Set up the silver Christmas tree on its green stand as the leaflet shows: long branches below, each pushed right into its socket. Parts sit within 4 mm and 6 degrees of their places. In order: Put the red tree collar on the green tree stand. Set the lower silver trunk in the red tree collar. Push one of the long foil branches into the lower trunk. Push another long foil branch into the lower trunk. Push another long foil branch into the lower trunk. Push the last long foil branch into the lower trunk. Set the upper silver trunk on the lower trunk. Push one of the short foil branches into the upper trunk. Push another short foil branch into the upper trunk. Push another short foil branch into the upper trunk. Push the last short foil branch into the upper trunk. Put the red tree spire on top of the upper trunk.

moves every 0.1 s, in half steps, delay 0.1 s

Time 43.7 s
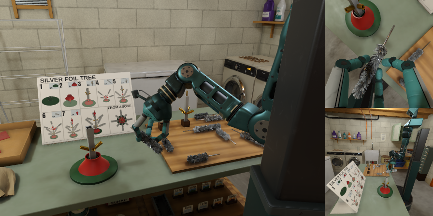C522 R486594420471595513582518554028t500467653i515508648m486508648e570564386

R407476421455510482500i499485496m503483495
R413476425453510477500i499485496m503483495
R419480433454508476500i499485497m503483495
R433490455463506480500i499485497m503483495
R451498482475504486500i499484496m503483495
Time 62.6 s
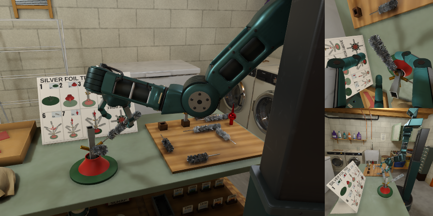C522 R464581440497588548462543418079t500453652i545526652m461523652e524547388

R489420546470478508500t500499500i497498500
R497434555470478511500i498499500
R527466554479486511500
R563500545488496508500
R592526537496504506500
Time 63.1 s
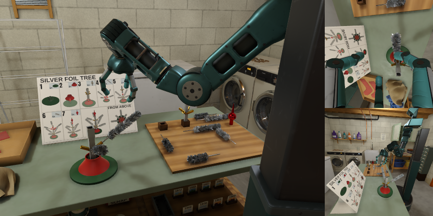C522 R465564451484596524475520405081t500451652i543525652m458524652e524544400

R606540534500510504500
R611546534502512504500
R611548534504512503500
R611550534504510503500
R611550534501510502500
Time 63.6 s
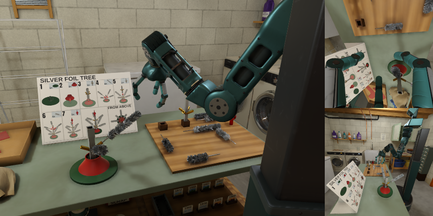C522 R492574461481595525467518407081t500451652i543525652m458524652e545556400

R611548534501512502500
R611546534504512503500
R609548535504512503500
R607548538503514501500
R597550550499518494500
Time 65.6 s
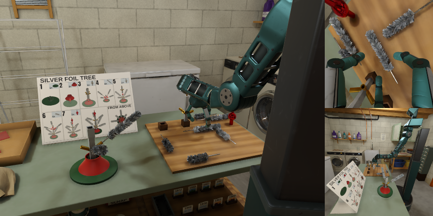C522 R548613499521595524435532432075t500455653i540523652m461523652e556554416

R509542513t500506499i492495499m507496499
R508532507t500502500i499499500m501500500
R504520504t500503500i497498500m502499500
R503508501t500511497i487493496m513493496
Rt500499500i499500500m501500500
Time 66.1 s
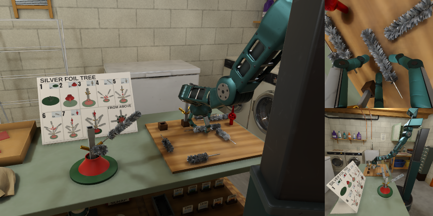C522 R550623502521595524435532431054t500465652i531518652m469518652e555552421

R500500500t500496501m497502501
Rt500494501i505503501m494503502
Rt500502501i499500501m500500501
Rt500504500i497498500m503498500
Rt500505500i496498500m504498500
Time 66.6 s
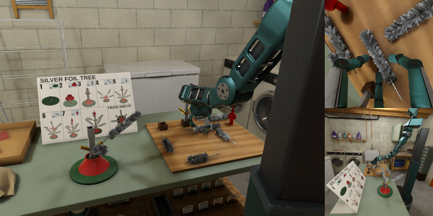C522 R550623502521595524435532431053t500466652i530517652m470517652e555552421

Rt500505500i496498500m504498500
Rt500501500i499499500m504498500
Rt500499500i501500500m504498500
Rm501499500
Rt500511497i487493496m511494496
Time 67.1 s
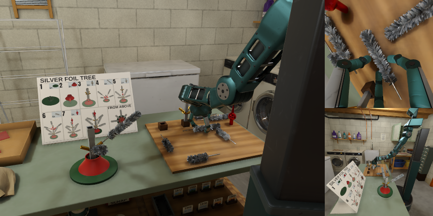C522 R550623502521595524435532431044t500469653i528516653m476514653e555552421

Rt500521492i476486489m521488489
Rt500526488i468482482m529484482
Rt500521490i467481481m524486485
Ri467481481m519489488
Rt500509496i465480481m514492492
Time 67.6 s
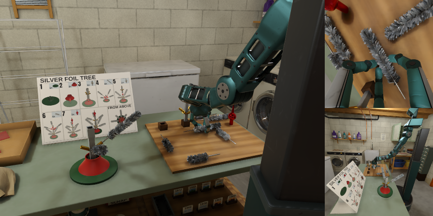C522 R550623502521595525435532431023t500487646i530517653m490506645e555552421

hold
Rt500506497
R502500499
R502492499
R500482500i464479480
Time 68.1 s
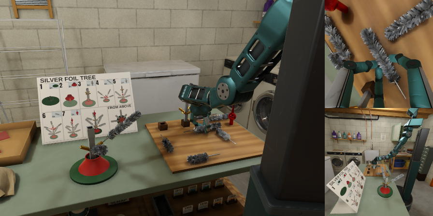C522 R550623502521595524435532431022t500489646i531518654m491505645e555552421

R498470501
R500466500
R500464500m512494493
R500466500m512494493
R500478500m512494493
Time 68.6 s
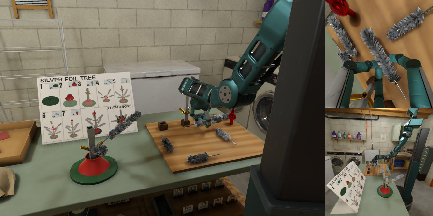C522 R550614502521595525435532431022t500489646i531518654m491505645e556553418

Rm512494493
hold
hold
R490488494506502508500
R475474486515506517500m512494494
R458456474524508530500m512493493
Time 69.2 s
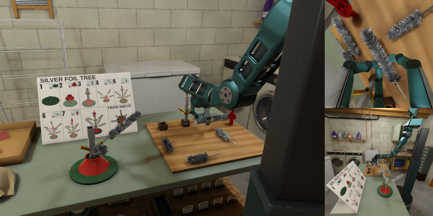C522 R549612502519595526434532432022t500489646i531518654m491505645e557554417

R443438466532510542500
R432428458536512549500
R425424457537514555500
R420428462530518559500
R413436465518522563500
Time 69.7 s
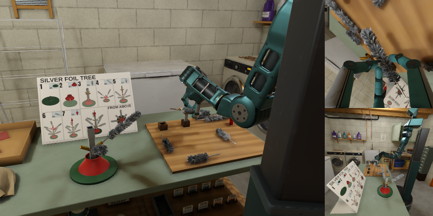C522 R532595493486584552417519448022t500489646i531518654m491505645e563561400

R404446470499528565500
R397456473483532569500
R392460476471534571500
R389462475463534570500
R389464475459532570500
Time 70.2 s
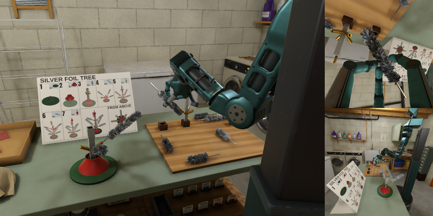C522 R505580484455567559411463475022t500489646i531518654m491505645e557560401

R391464474455530570500
R392464476451528567500
R393464473449528564500
R397468464445526559500
R402472451443524551500
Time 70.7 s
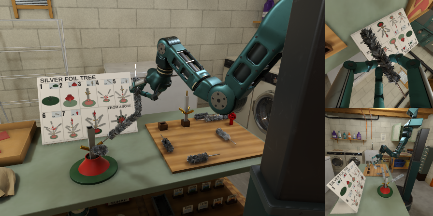C522 R475570476433555550450417524022t500489646i531518654m491505645e546554410

R411478435439522539500
R418484421436520532500
R422486412435520526500
R424488411434522524500
R424488411432524521500
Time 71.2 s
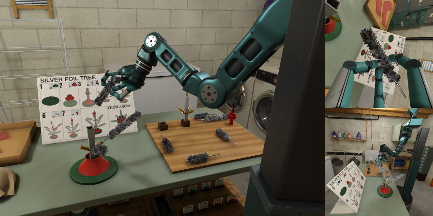C522 R451565456424554535489435575022t500489646i531518654m491505645e539550411

R424490411433524518500
R423488409434524515500
R423488409432524516500
R423488409433524514500
R426490412434524511500
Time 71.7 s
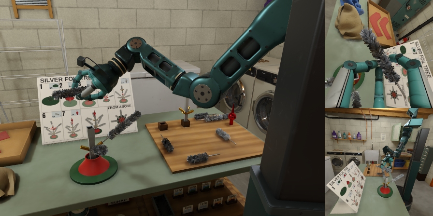C522 R430562431421559517516492598021t500489646i531518654m491505645e532548406

R429490417437524507500
R435490423441524507500
R452492444455518505500
R469496464472512503500
R486496485487506502500
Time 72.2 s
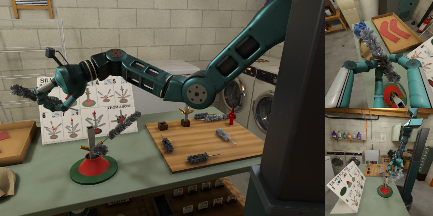C522 R413560408420560501534545583021t500489646i531518654m491505645e526546400

R496498497
hold
hold
R501502502
R500508500e500510500
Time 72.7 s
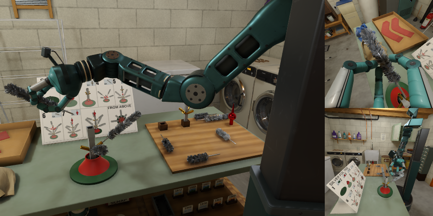C522 R411559406420559499536550579021t500489646i531518654m491505645e525545399

R500520500e500522500
R500534500e500534500
R501546502e502540499
R501550502e502542499
R500548500e500542500
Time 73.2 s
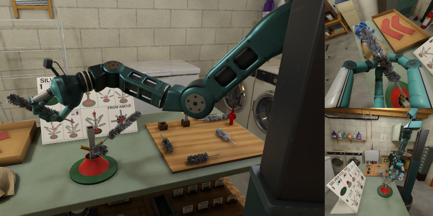C522 R411568406420559499536549579021t500489646i531518654m491505645e525552399

R500542500e500542500
R500540500e500542500
R500540500e500542500
R500540500e500542500
R500540500e500542500
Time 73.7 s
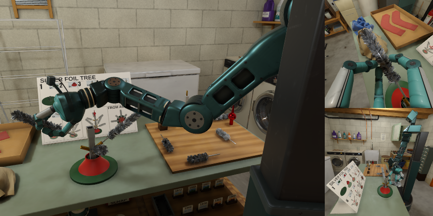C522 R411580406420559499536549579021t500489646i531518654m491505645e525563399

R500540500e500542500
R500538500e500542500
R500528500e498540501
hold
hold
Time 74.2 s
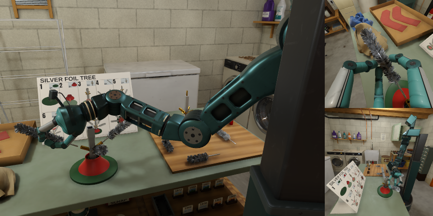C522 R411590406420559499536549579021t500489646i531518654m491505645e525575399

hold
hold
hold
R505506502
R508510503501500497500
R509510504
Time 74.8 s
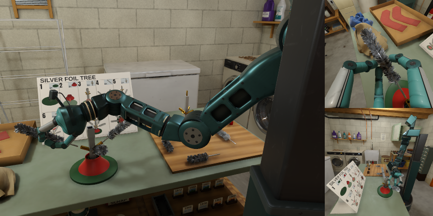C522 R411590406420559499536549579021t500489646i531518654m491505645e525575399

R509508504
R509508504
R510506506
R513504507499500503500
R515502508496500506500
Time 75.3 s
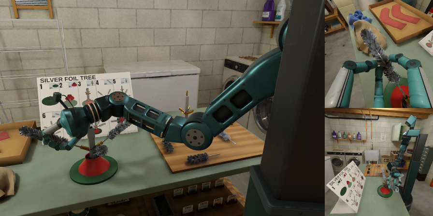C522 R413592408420560500536549579021t500489646i531518654m491505645e527577399

R517506507
R516510510
R516514510
R517518512
R519518511
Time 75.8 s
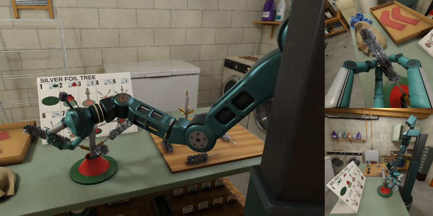C522 R416592409418557498534551579021t500489646i531518654m491505645e530578400

R519516511
hold
hold
hold
R511510508
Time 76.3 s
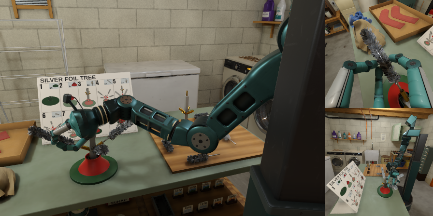C522 R418593410418557498534551579021t500488646i531518654m491505645e531579400

R513512509
R514514511496504497500
R514514511
hold
hold
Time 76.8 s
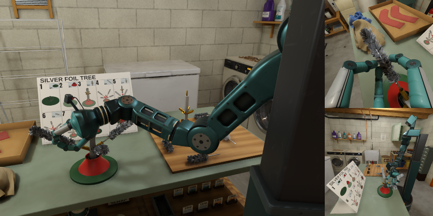C522 R418594410418557498534551579021t500489646i531518654m492505645e532580400

R507510505499502498500t500502498i467481483m507496496
R502504499498500501500t500487504i484491493m492505504
R502502499t500470506i504502498m473516507
Rt500468506i511507499m468519507
Rt500471502i515508499m470517503
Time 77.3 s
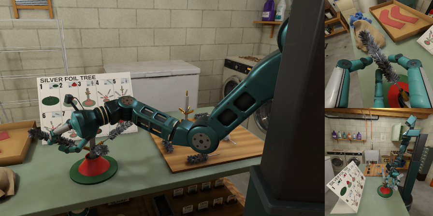C522 R418594410418557498534552579047t500468651i531518652m476514651e532580400

Rt500488501i510506500m486508501
R502490495t500497500i503502500m496502500
R505480493
R509464491498502496500
R505448493496506491500
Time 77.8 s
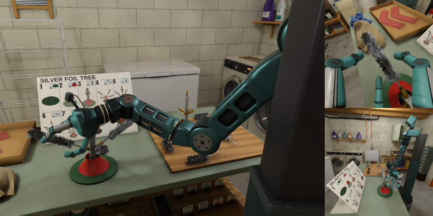C522 R419591410418557498534552578082t500451652i543525652m457525652e532580399

R483432502492514479500
R459424512487524469500
R437420522483534457500
R432422530483542453500
R462432539485542461500
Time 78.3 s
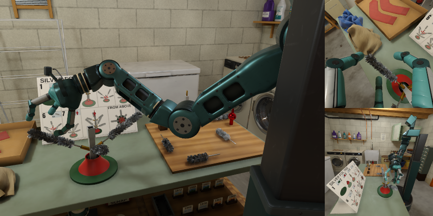C522 R410573413437578506563546563082t500451652i542524652m457525652e518568401

R504454547488538472500
R549476558492532484500
R585492567493526495500
R603506571493522499500
R607510571494522501500
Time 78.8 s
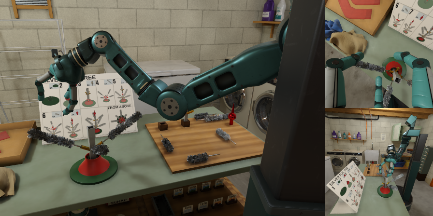C522 R420564428456588515586537535082t500451652i542524652m457525653e509557405

R607510570496522500500
R608508569496520500500
R608508569494520501500
R609508570494520501500
R610510572496520500500
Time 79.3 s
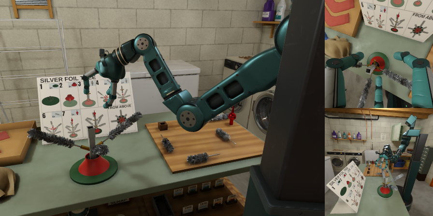C522 R449566447458589518590540515082t500451652i542524652m457525652e525570413

R607510571496520500500
R607508570494520501500
R607506570494522501500
R607508571496522500500
R607508571496520502500
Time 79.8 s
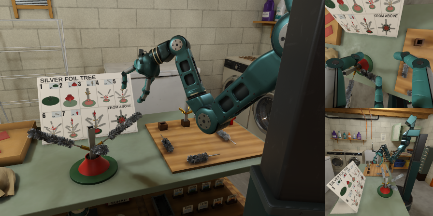C522 R478568467460589522591542495082t500451652i542524652m457525653e541576421

R607508570495520503500
R607506570495522503500
R607506570496522502500
R607508570496520502500
R607508570495520503500
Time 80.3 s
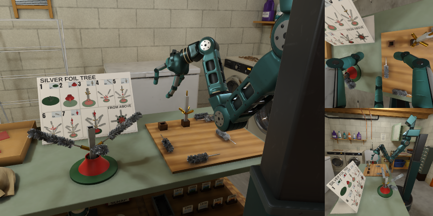C522 R507570487462589526587544475082t500451652i542524652m457525653e557578428

R605508570495522503500
R602516570492526497500
R599526569487530493500
R590544564480536483500
R581560562473542473500
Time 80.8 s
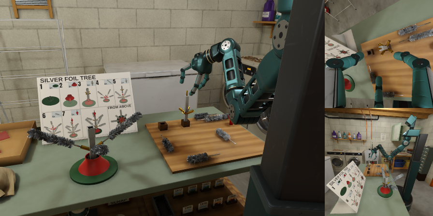C522 R536576506471592525578538451082t500451652i542524652m457525653e570575435

R575574561470548466500
R573580560471552461500
R572584558476554456500
R568584555479552454500
R557580547487542460500
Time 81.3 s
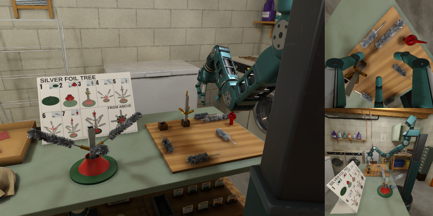C522 R557597522511599503552497415082t500451652i542524653m457525653e569567444

R544572538492532466500
R525554523497520477500
R510532511501508488500
R502516504503502496500
hold
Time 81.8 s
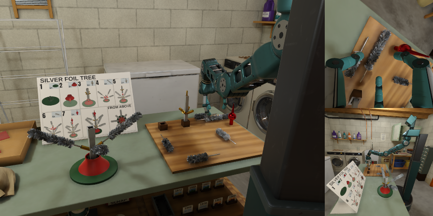C522 R567611529532595493531482406082t500451652i542524653m457525653e565557451

hold
R497500499500500500500
Rt500503500i498499500m502499500
R500502500t500508500i493496500m507496500
R500506500t500512500i490494500m510494500
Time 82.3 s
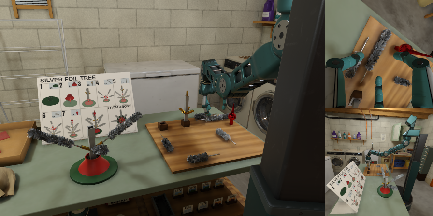C522 R566612529531595493531483406079t500453652i541524653m458524653e565557451

R502510499t500504500i497498500m503498500
R504512498t500507499i491495498m509495498
R504516500t500502500i498499500m502499500
R506520499t500504499i495497499m505497499
R508522498t500513496i485491495m515491495
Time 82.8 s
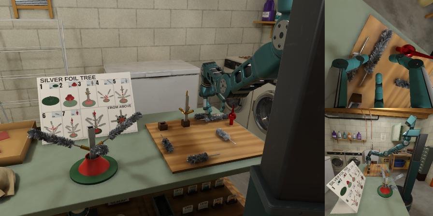C522 R567615528531595493531483406057t500463652i532518652m468519652e565557451

R510524497t500502500i497498500m503498500
R508524498t500497502i504502502m497502502
R508524498
R506520499
R505516497
